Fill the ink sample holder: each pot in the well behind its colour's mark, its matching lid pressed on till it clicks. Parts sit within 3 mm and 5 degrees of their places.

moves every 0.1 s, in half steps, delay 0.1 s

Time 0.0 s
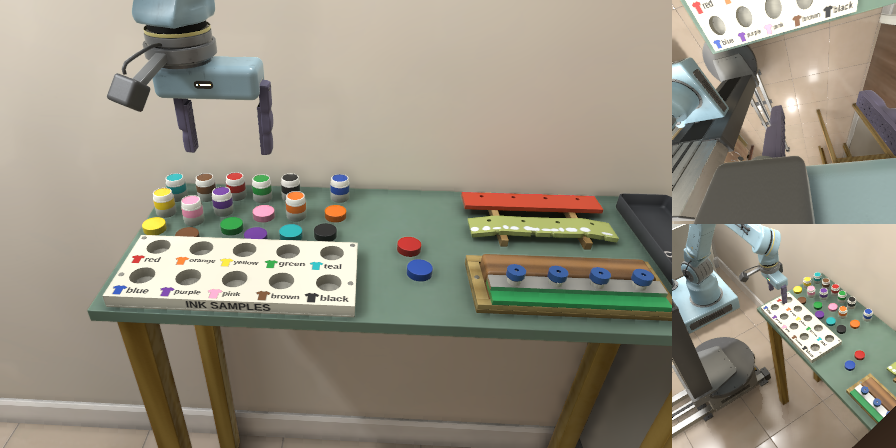C534 R463566376500600500600500495072e382515368

hold
B504500494
B512500479
B523500461
B530501450
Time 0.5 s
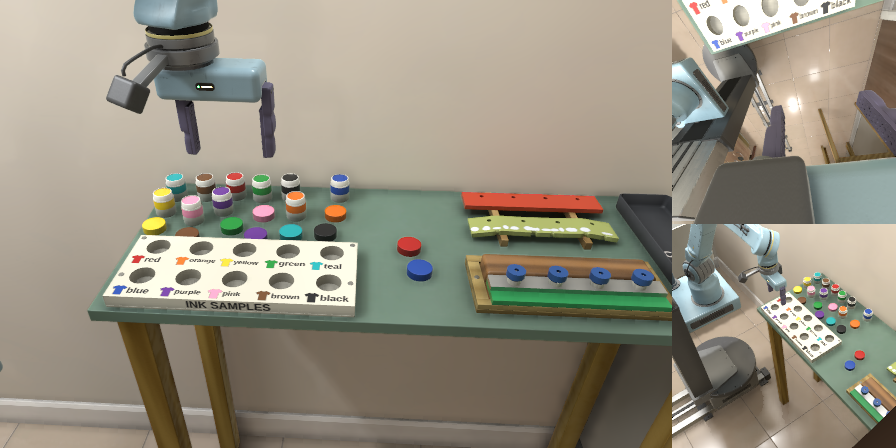C534 R465566374500600500600500491072e383515369

B530502450
B523503460
B509502478
hold
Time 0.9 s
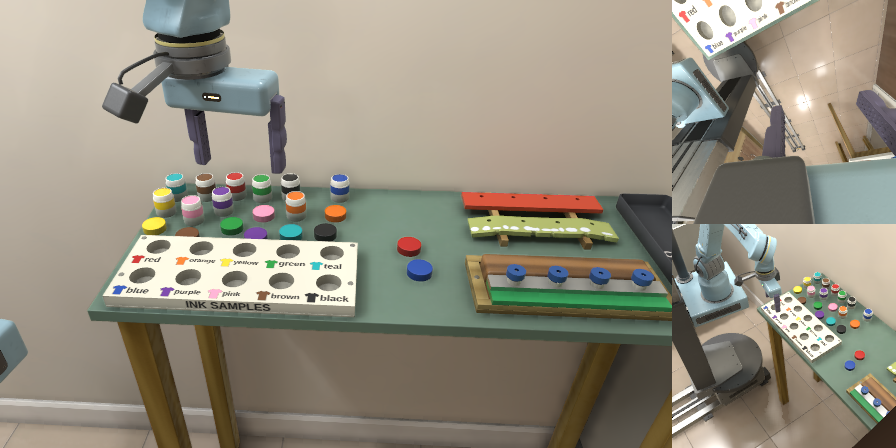C534 R468566369499600500597501477072e386515374

hold
hold
hold
hold
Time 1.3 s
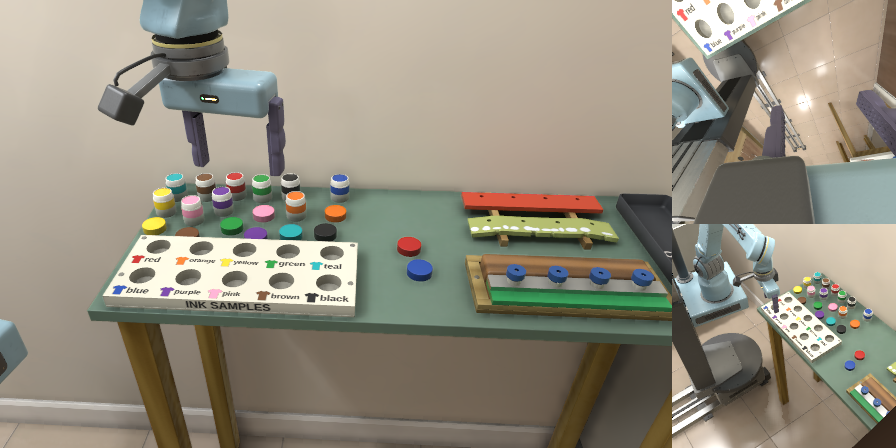C534 R468566367500600500597500477072e386515374

hold
R498514506500498500500
R498528513500496500500
R498540526500494500500
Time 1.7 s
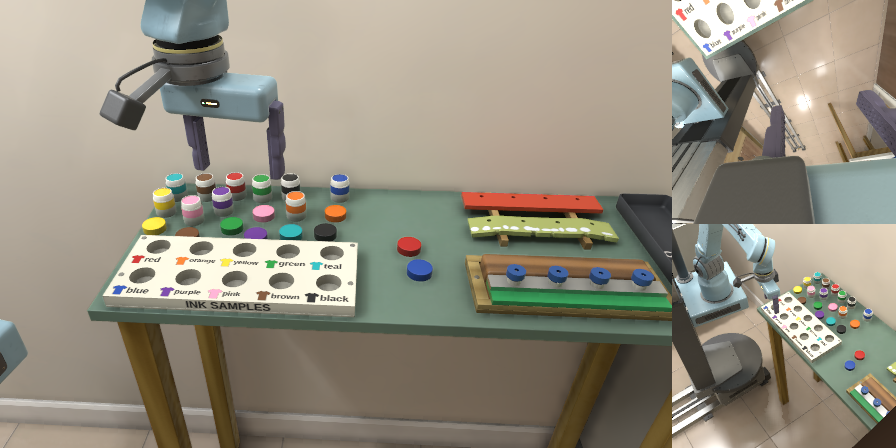C534 R468568368500600500598500478072e386515374

R496548535500492500500
R495554546500490500500
R493558552500486500471
R493560555501486498500
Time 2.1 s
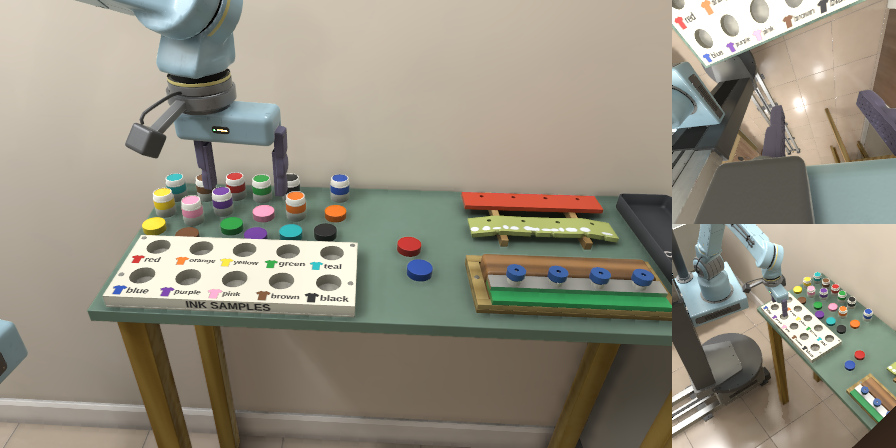C534 R467579377499600500599501485072e386515376

R493560552501488498500
R494556541500490500500
R496552532500492500500
R498544519
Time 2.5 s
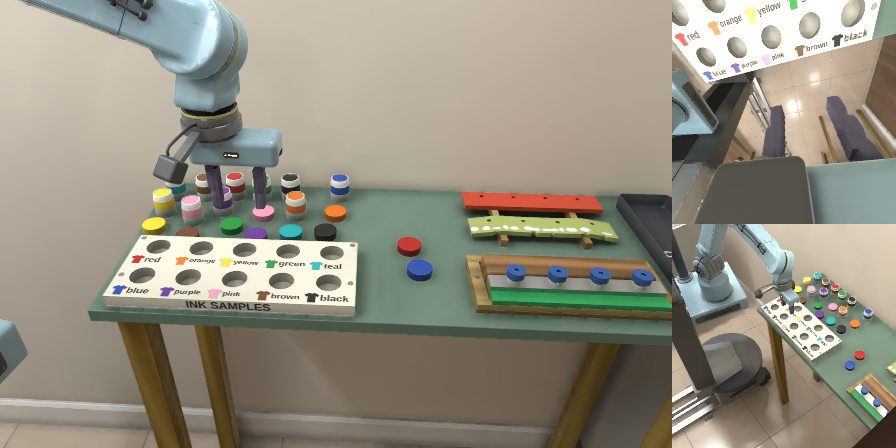C534 R466592387500600500600500494043e387516380

R498534509500498500500
R499518502
R500504500
hold
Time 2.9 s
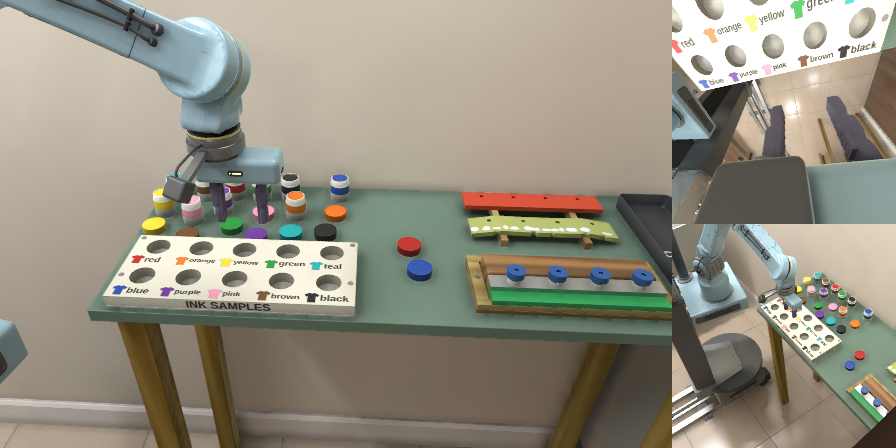C534 R465598389500600500600500495043e389517381

hold
hold
R500492503
R498484509
R490482523
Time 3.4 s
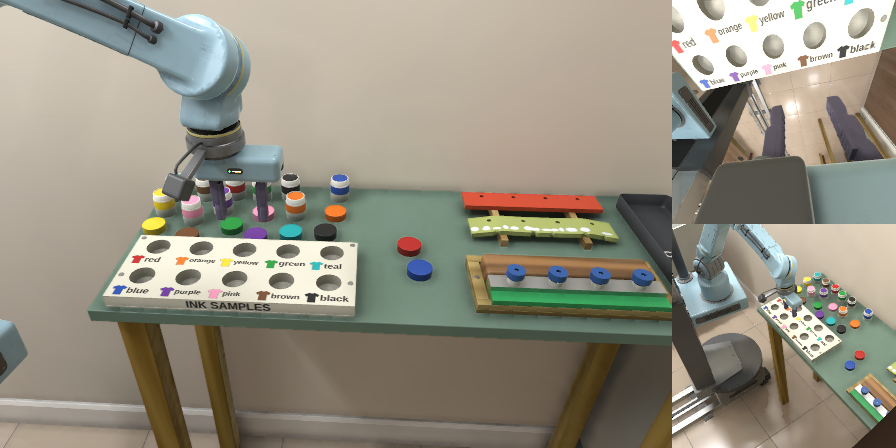C534 R465596389500600500600500495043e389517381

R484484541
R478488559
R474492573
R470498583
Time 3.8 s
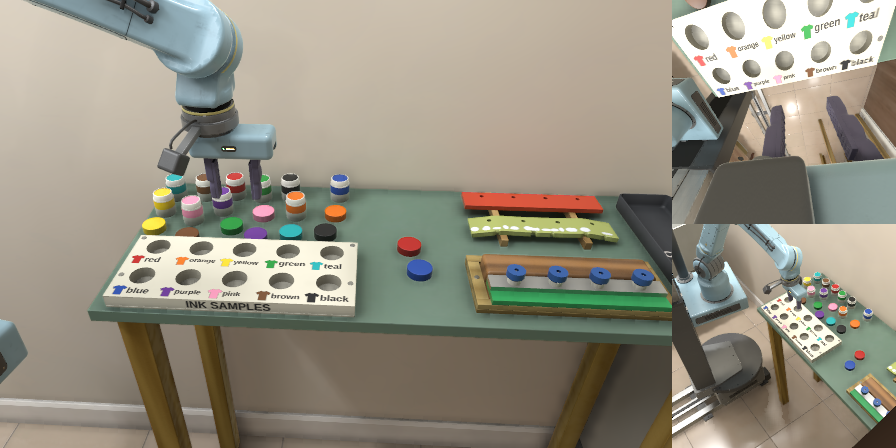C534 R462593399500600500600500495043e386516383

R469506584
R470514583
R470520585
R469532587
